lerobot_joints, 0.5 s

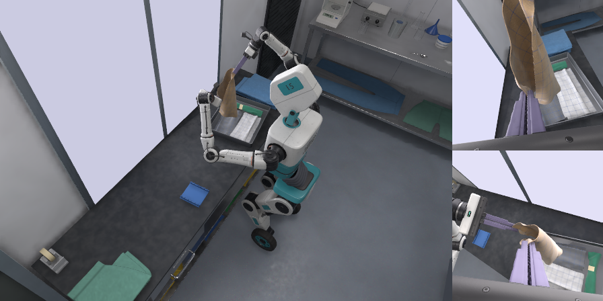R joints 128 23 -74 62 116 -98 37, 497 -62 494, 29 47 -83, 35 -86 -37, 2. L joints 81 28 -32 86 94 -95 -30, 533 66 356, 22 -74 -64, -98 -14 -17, 2. Torso joints 253. Base. Camera -290 1231 1639, 33 -53 -78, -81 -58 6
{"right_j1.pos": 128.5, "right_j2.pos": 23.3, "right_j3.pos": -74.1, "right_j4.pos": 61.8, "right_j5.pos": 116.1, "right_j6.pos": -98.4, "right_j7.pos": 37.2, "right_grip.pos": 2, "left_j1.pos": 81.0, "left_j2.pos": 28.2, "left_j3.pos": -32.5, "left_j4.pos": 86.0, "left_j5.pos": 93.8, "left_j6.pos": -94.6, "left_j7.pos": -30.2, "left_grip.pos": 1, "t1.pos": 253.1, "forward.pos": 0.0, "left.pos": 0.0, "turn_left.pos": 0.0}

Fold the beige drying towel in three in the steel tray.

{"right_j1.pos": 128.6, "right_j2.pos": 24.1, "right_j3.pos": -75.1, "right_j4.pos": 60.4, "right_j5.pos": 112.9, "right_j6.pos": -101.2, "right_j7.pos": 15.6, "right_grip.pos": 1, "left_j1.pos": 88.0, "left_j2.pos": 27.3, "left_j3.pos": -36.7, "left_j4.pos": 87.4, "left_j5.pos": 87.8, "left_j6.pos": -97.7, "left_j7.pos": -26.3, "left_grip.pos": 0, "t1.pos": 253.1, "forward.pos": -0.1, "left.pos": 0.0, "turn_left.pos": 0.0}
